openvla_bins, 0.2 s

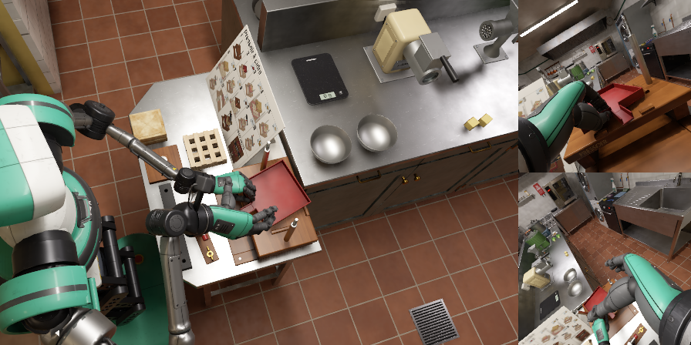R -19 53 956, 29 -44 85, 82 57 2, 96, tips 15 -12 123, 21 106 124, 4 106 125, -13 107 122, -28 104 102. L -33 85 1396, 48 44 76, -87 36 34, 0, tips 15 -43 123, 17 -58 126, 4 -52 125, -12 -48 120, -27 -51 108. Base. Camera 1424, 9 -42 -90

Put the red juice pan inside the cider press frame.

128 128 128 128 128 128 255 128 128 128 128 128 128 128 128 128 128 128 128 128 128 128 126 130 131 117 138 139 0 128 128 128 128 128 128 128 128 128 128 127 129 128 128 128 128 128 128
